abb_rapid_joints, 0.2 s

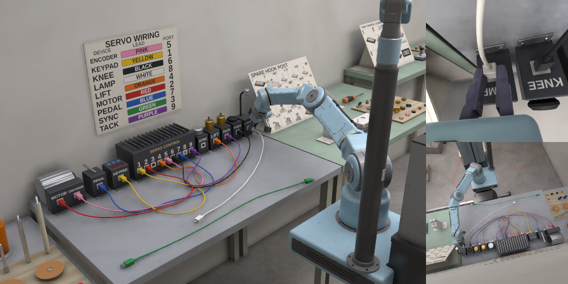R joints 35 76 45 43 -55 52 -21, 810 -266 854, 50 0 -87, 0 100 1, 16. Torso joints 501. Base. Camera -606 1180 1705, 69 -59 -41, -66 -75 -3
MoveAbsJ [35.4,75.9,45.3,42.5,-55.2,51.5,-21.0], vmax, fine, tool0;
g_MoveTo 15.6;
Set_torso [500.9];
Set_base [0.0,0.0,0.0];

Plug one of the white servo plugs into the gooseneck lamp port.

MoveAbsJ [33.6,78.0,45.7,37.5,-55.0,51.8,-23.0], vmax, fine, tool0;
g_MoveTo 0.0;
Set_base [0.0,0.1,0.0];
